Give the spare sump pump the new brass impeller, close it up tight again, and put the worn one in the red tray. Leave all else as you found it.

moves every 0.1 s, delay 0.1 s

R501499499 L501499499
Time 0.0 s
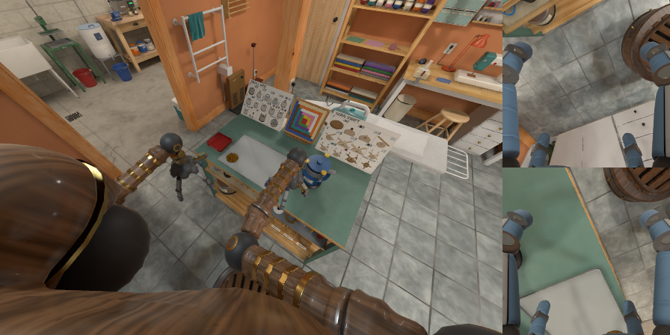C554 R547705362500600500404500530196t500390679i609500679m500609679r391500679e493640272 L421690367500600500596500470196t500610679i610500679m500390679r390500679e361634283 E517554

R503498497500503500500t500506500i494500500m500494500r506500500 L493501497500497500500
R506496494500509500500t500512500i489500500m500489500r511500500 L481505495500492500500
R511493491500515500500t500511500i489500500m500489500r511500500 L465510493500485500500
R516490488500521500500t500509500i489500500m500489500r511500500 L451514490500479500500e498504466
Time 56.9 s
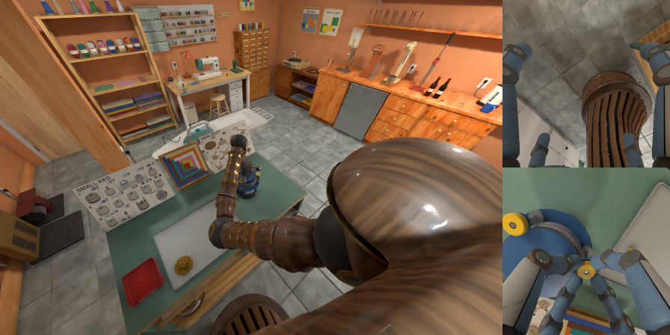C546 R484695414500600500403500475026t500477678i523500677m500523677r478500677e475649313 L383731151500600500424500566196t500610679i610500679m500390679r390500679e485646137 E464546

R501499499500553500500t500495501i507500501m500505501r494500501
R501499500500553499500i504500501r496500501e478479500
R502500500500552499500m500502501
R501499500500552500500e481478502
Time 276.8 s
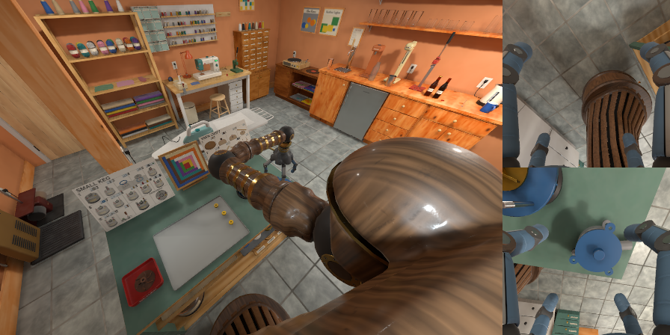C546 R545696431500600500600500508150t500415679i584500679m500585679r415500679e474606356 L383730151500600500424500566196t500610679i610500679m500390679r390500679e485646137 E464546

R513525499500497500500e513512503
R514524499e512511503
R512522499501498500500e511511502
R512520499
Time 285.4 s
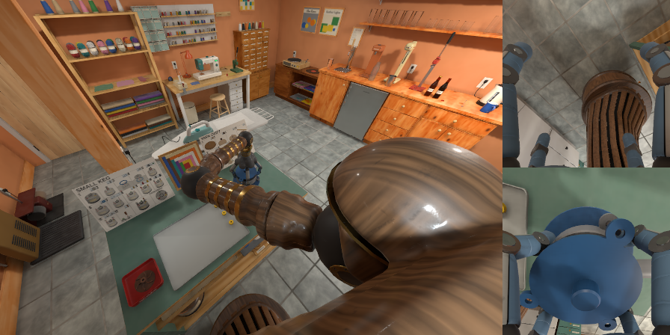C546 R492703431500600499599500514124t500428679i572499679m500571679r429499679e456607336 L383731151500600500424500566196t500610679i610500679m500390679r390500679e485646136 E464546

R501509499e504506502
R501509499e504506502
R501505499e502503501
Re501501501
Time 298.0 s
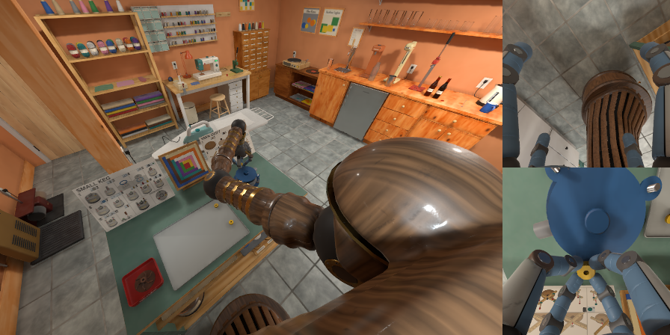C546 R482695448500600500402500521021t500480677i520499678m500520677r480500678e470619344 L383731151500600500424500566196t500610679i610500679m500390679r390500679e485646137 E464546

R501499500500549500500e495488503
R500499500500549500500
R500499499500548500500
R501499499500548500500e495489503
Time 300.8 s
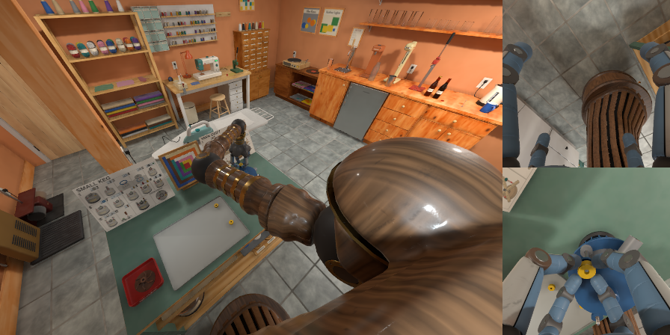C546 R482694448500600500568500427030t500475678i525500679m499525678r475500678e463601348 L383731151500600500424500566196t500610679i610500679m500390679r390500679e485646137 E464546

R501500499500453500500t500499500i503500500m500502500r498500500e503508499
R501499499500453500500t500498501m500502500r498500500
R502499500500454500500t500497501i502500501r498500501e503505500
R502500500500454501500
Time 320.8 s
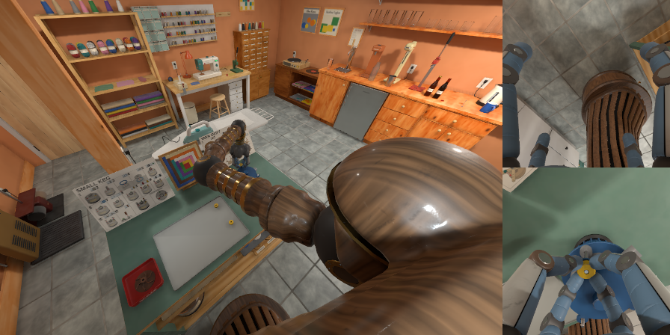C546 R482695448500600500572500431021t500479678i521500679m500520677r480500678e464604347 L383731151500600500424500566196t500610679i610500679m500390679r390500679e485646137 E464546

R500499499501547500500t500502499i497500499m500498499r503499499e496486503
R500499500500545500500t500499500i501500500m500501500r499500500e498480506
R500499500500530500500t500499500i501500500m500502500r498500500e499482507
R501499500500512500500t500498500i501500500m499502500r498500500
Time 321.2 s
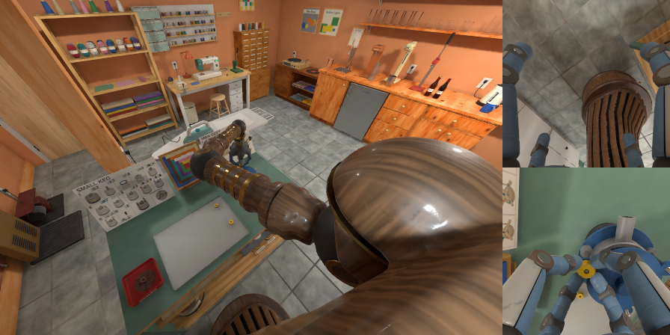C546 R482695448500600500513500401024t500478678i523499679m501522678r479501678e463598349 L383731151500600500424500566196t500610679i610500679m500390679r390500679e485646137 E464546

Rt500497500i502500500m499502500r497500500
Rt500495500i506501499m499505500r494500500
Ri506501499r494500500
Rt500497501i504501500m500504501
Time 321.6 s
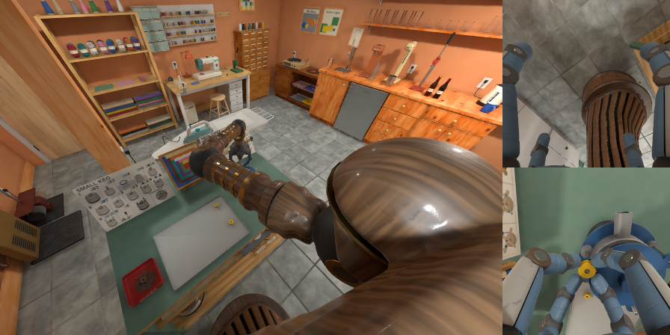C546 R482695448500600500508500400032t500474678i526500679m500525678r475500678e463595350 L383731151500600500425500566196t500610679i610500679m500390679r390500679e485646137 E464546

R502500499
hold
R502500499t500499500
hold
hold
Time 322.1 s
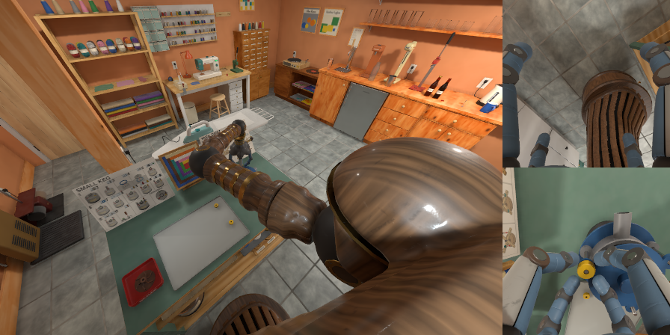C546 R483695448500600500508500400037t500471679i529500679m500528679r472500678e463596350 L383731151500600500424500566196t500610679i610500679m500390679r390500679e486646137 E464546

hold
R501487500m500501500
R500475498500498500500
R494472492500489500500
R488477484500478500500
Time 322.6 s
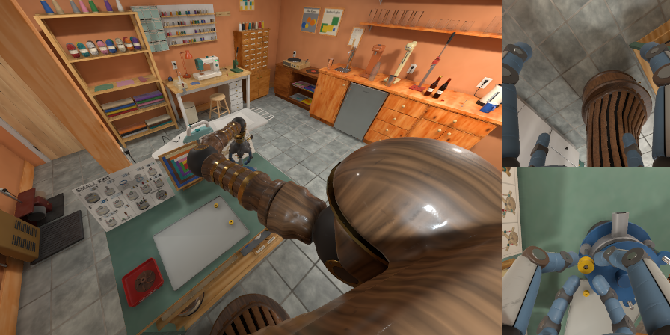C546 R482690447500600500510500400038t500471679i529500679m500528679r472500678e461593348 L383731151500600500424500566196t500610679i610500679m500390679r390500679e485646136 E464546

R484487478500466500500e484509478
R482496476500457500500
R480504474499452500500
R478506473499452500500
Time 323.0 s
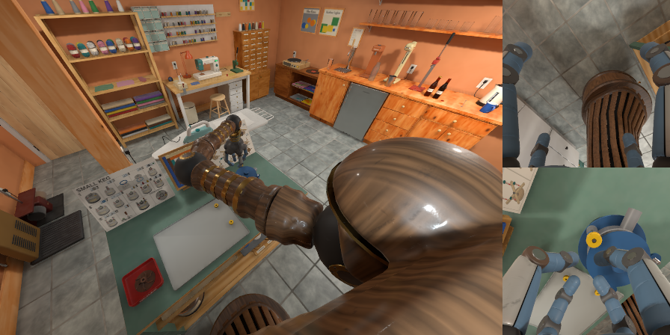C546 R476684439500600501555501416038t500471679i529500679m500529679r472500678e453595339 L383731151500600500424500566196t500610679i610500679m500390679r390500679e486646137 E464546

R478506472500451500500e486511472
R478505471500450500500e487511471
R479506472499450500500e490513472
R480507473499450500500e492514474
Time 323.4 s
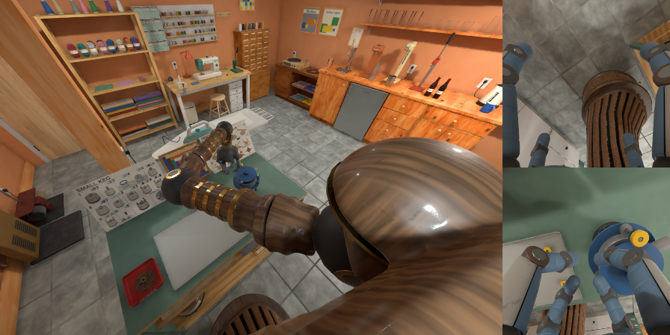C546 R465686427500600501597500477038t500471679i529500679m500529679r472500678e447601325 L383731151500600500424500566196t500610679i610500679m500390679r390500679e486646137 E464546

R479512473499452500500e494516473
R478518473500455500500e497521472
R480531474500458500500e501525474
R482543476499460500500
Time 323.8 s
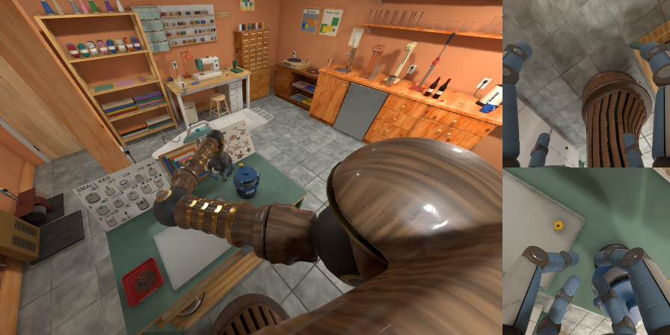C546 R455692415500600500588499548038t500471679i529500679m500529679r472500678e444608312 L383731151500600500424500566196t500610679i610500679m500390679r390500679e486646137 E464546

R483550478499461501500
R484552479500463501500
R486547481500467501500e512528485
R487540482500471501500e511522489
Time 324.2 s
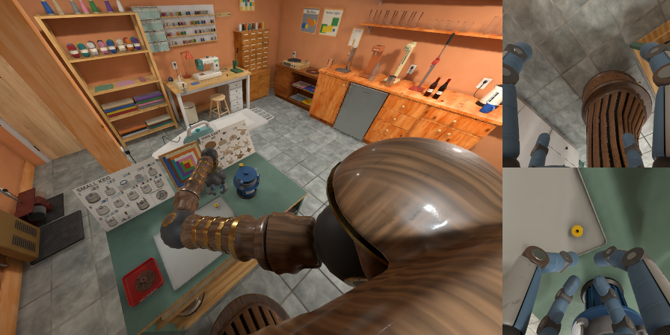C546 R447713405501600500545500589038t500471679i529500679m500529679r472500678e448623303 L383731151500600500424500566196t500610679i610500679m500390679r390500679e486646137 E464546

R491529487500478501500e509516492
R495519491500486501500
R497510496500493501500
hold
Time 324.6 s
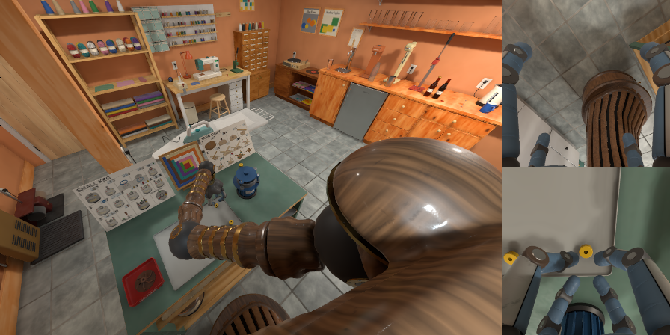C546 R442727400500600500512500599038t500471679i529500679m500529679r472500678e452630300 L383731151500600500424500566196t500610679i610500679m500390679r390500679e486646137 E464546

R502499500500500500500
hold
R501500499
R501507499
R502515500
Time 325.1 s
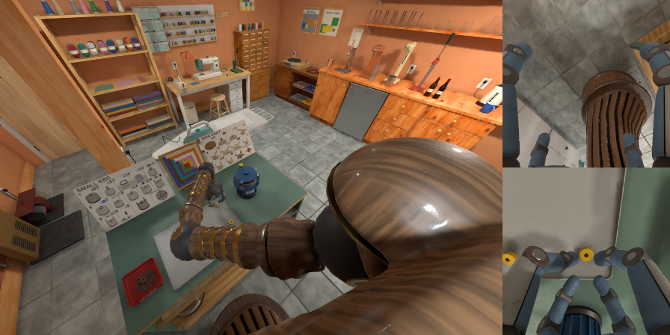C546 R442728399500600500510500599038t500471679i529500679m500529679r472500678e453631299 L383731151500600500424500566196t500610679i610500679m500390679r390500679e486646137 E464546

R502522500
R502525500t500502500i498500500m500499500r501500500
R502522499t500507500i492500500m500493500r506500500
R501515500t500511500i489500500m500489500r511500500
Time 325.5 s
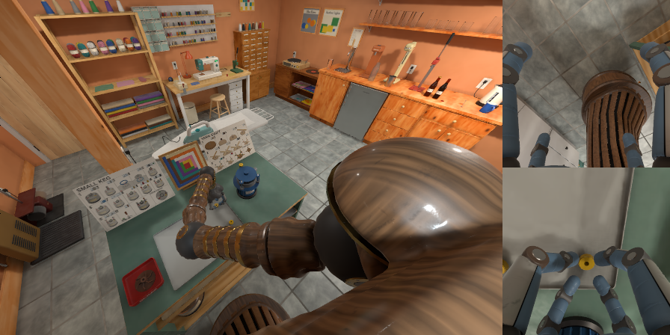C546 R442737399501600499510500599038t500471679i529500679m500529679r472500678e456634302 L383731151500600500424500566196t500610679i610500679m500390679r390500679e486646137 E464546

R501508499t500503498i495500497m500495498r504500498
Rt500501500i498500499m500499500r501500500
Rt500503499i496500498m500497499r503500499
Rt500508498i489500497m500490497r509500497
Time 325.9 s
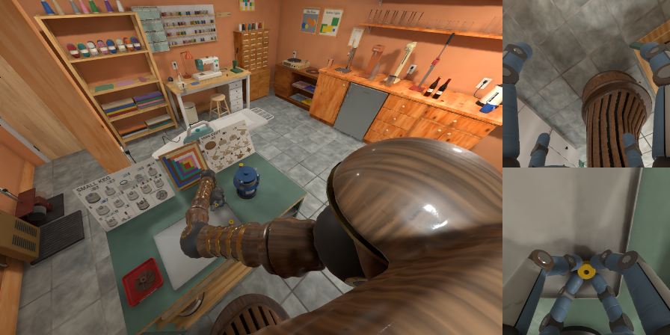C546 R442741399500600500511500599025t500478678i522500678m500522678r478500678e457636302 L383731151500600500424500566196t500610679i610500679m500390679r390500679e486646137 E464546

Rt500509496i487500495m500488495r511500495
hold
R501500501r510500495
hold
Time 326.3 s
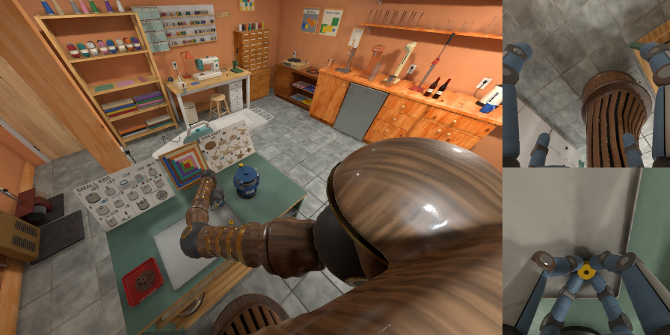C546 R442741399500600500510500599021t500480679i520500679m500521679r479500678e457636302 L383731151500600500424500566196t500610679i610500679m500390679r390500679e486646137 E464546

Rt500508496i488500494m500488494r511500495
Rr512500494
Ri487500493
hold
R501495500t500509496m500487493
R501485500i486500493m501487493r513500494e493493497
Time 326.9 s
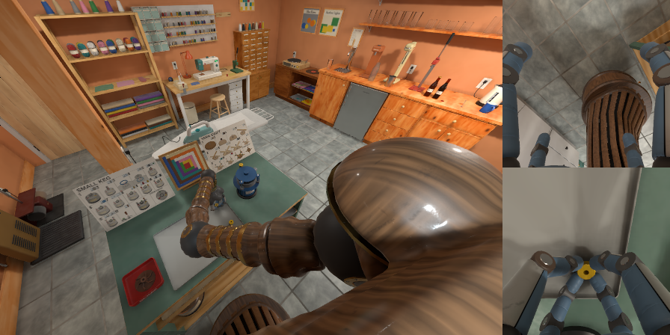C546 R442741399500600500510500599021t500480679i520500679m500521679r479500678e458636303 L383731151500600500424500566196t500610679i610500679m500390679r390500679e486646137 E464546

R503471501500496500500e490489494
R509457502500488500500t500509495r513500493e490490492
R516449505500479500500t500510494i485499491m501486492r514500492e492492493
R521447507500471500500
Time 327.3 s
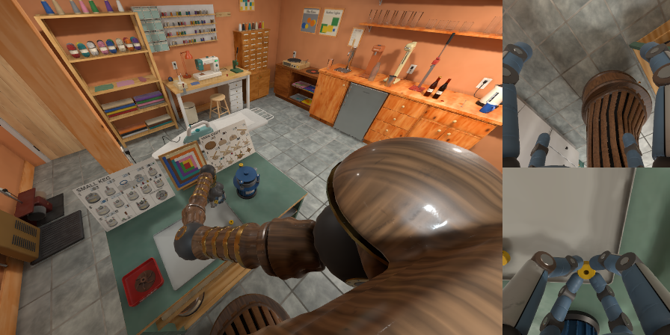C546 R444730400500600500502500600021t500480679i520500679m500521679r479500678e454633300 L383731151500600500424500566196t500610679i610500679m500390679r390500679e486646137 E464546

R525446508499465500500t500510495i485499492r514500493
R527447509499462499500i485500492
R528449510499460499500e503500510
R531453510499460499500e505501514
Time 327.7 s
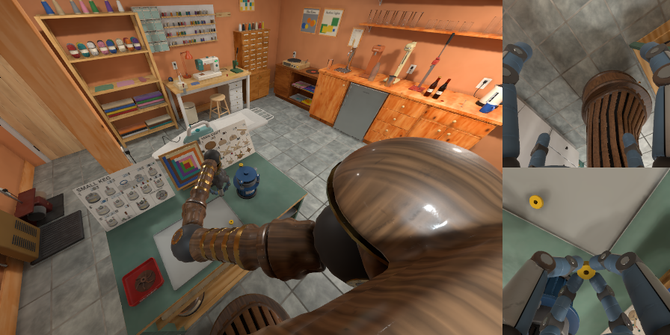C546 R453706403500600501454499589021t500480679i520500678m500520678r480500678e453632299 L383731151500600500424500566196t500610679i610500679m500390679r390500679e486646137 E464546

R533460511499460500500e510506517
R532474510499458500500e515511517
R530485510500456500500e518515516
R530491510500455500500e521517516
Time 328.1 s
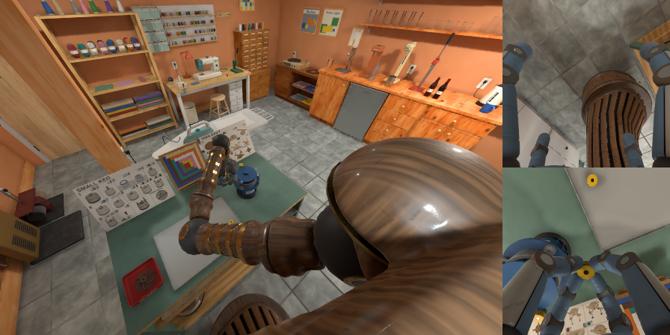C546 R466689408500600500411500545021t500480679i520500678m500520678r480500678e457635305 L383731151500600500424500566196t500610679i610500679m500390679r390500679e486646137 E464546

R531493509500456500500e522517517
R529494509500459500500e513506515
R526495508500463500500e499493513
R520496506500471500500e493487510
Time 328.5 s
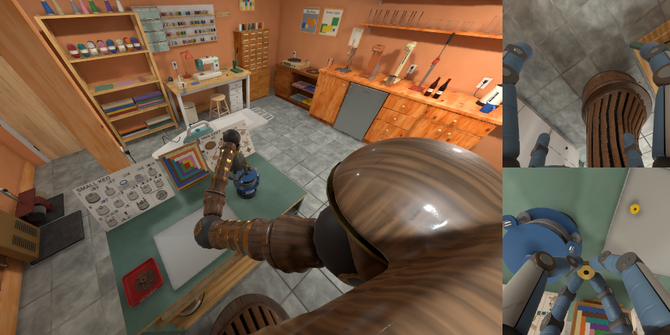C546 R478686412500600500402500481021t500480679i520500678m500520678r480500678e465641312 L383731151500600500424500566196t500610679i610500679m500390679r390500679e485646137 E464546

R514497504500480499500e493489507
R508498502500489499500e495493503
hold
hold
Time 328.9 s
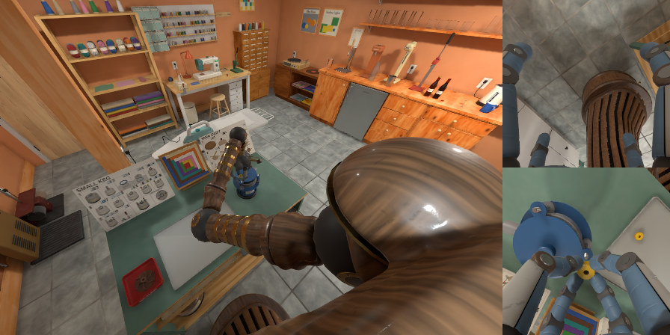C546 R484685414500600500413500450021t500480679i520500678m500520678r480500678e463636315 L383731151500600500425500566196t500610679i610500679m500390679r390500679e485646137 E464546

R501505499500486500500
R502510500500471500500
R502511500500468500500e514515499
R502509500500474501500e511511499
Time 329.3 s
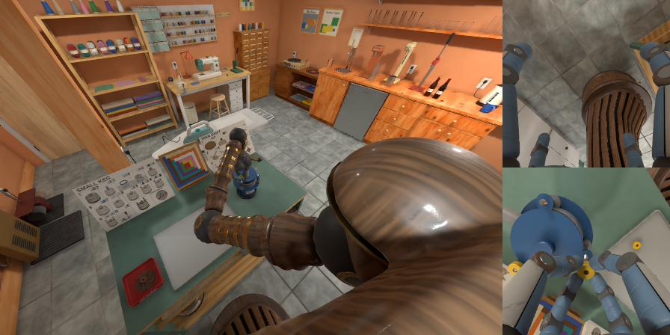C546 R484687414501600500427500432021t500480679i520500678m500520678r480500678e466640314 L383731151500600500424500566196t500610679i610500679m500390679r390500679e485646137 E464546

R501509500500485501500e508508498
R502511499e504505498
R501511499
R501510500
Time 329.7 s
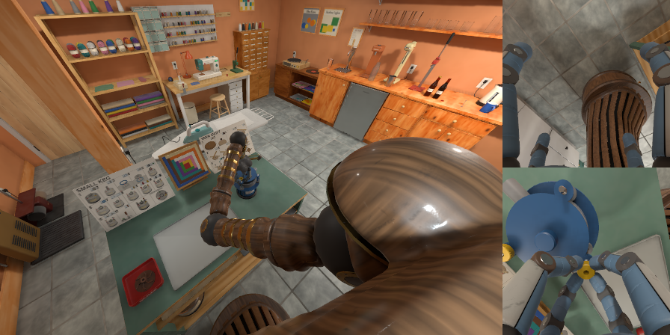C546 R484692414500600500446500416021t500480679i520500678m500520678r480500678e469644314 L383731151500600500424500566196t500610679i610500679m500390679r390500679e485646137 E464546

R502506500
Rm500487494
R501501500
hold
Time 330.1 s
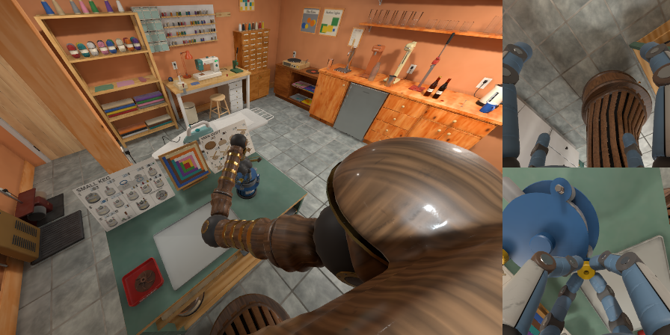C546 R484694414500600500446500416021t500481679i520500678m500521678r480500678e470645313 L383731151500600500424500566196t500610679i610500679m500390679r390500679e485646137 E464546

R501501500500504500500
R501501500500523500500
R501501500500543500500e482483499
R501501500500551500500
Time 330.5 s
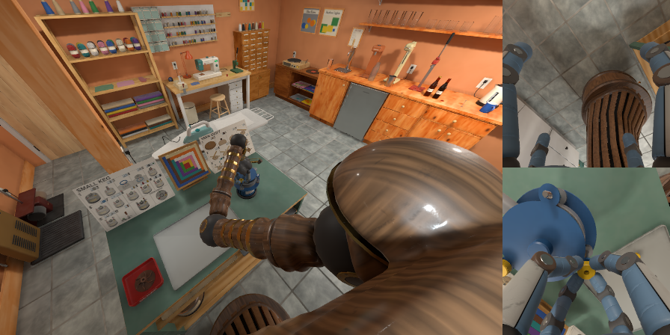C546 R484694414500600500428500431021t500481679i520500678m501521679r480501678e468643313 L383731151500600500424500566196t500610679i610500679m500390679r390500679e485646137 E464546

R501501500500552500500e480478500
R501501500500552500500
R501501500500553500500e482477502
R501500500500553500500
